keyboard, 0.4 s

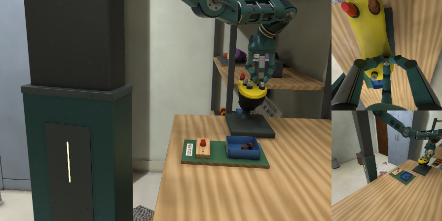R 336 199 1215, 5 100 2, 74 -2 -67, 14, tips 0 -16 154, 12 7 154, -13 8 153. Base. Camera 1207, 0 25 97, 100 -1 0

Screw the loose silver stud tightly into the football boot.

> i2 e47 j1 x14 thumb 0 9 -6 index -10 -6 -8 middle 10 -6 -6
